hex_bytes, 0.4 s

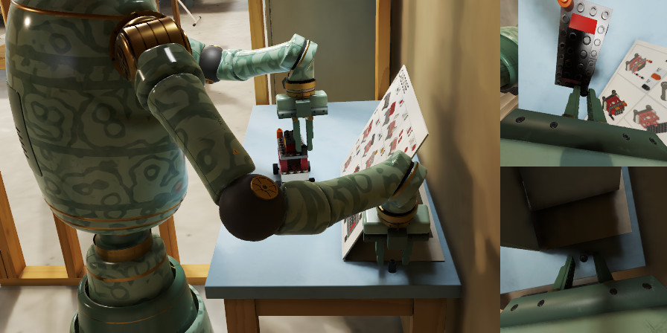R 214 666 988, 4 95 32, 99 0 -11, 34. L 80 581 1338, 1 99 -11, 100 0 5, 15. Base. Camera 1440, -3 42 91, 100 8 0

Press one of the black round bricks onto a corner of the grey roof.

7DF80284F800800800B09800800800800800800FFF800800800
